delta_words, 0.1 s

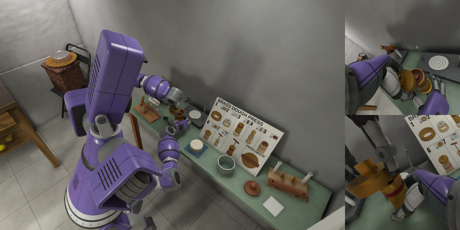R 34 955 899, -13 53 84, 99 0 16, 87, tips 15 -4 124, 24 98 125, 6 98 125, -10 40 66. L 1 845 886, 1 100 -1, 14 -1 -99, 64, tips 15 -8 125, 23 -87 126, 6 -87 125, -10 -43 56. Base. Camera 1854, -1 71 70, 100 1 0

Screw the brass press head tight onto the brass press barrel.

R up 1 tipaway 0 close 1m500500500r500500500 L right 26 down 10 away 14 ccw 9 close 15t501479498i499511500m500510499r500500500 B500500500
